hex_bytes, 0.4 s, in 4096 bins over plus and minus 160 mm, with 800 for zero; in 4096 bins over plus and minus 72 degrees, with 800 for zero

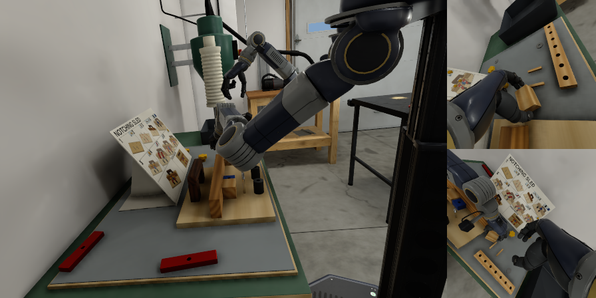R 40 121 1012, 0 100 -1, -96 0 -28, 42, tips 15 18 124, 23 75 125, 6 75 125, -10 40 66, -22 39 60. L -33 359 931, 0 100 0, 34 0 -94, 64, tips 15 -7 125, 24 -87 126, 6 -86 126, -10 -40 66, -21 -39 59. Base. Camera 417, -4 33 94, 99 11 0

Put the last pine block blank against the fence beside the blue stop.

8008008008008008008F18008008008008008008008008008008008008008008007FD7F88328008008006DC8017DC8007FF84A8007FF855801800800800800800800800800800
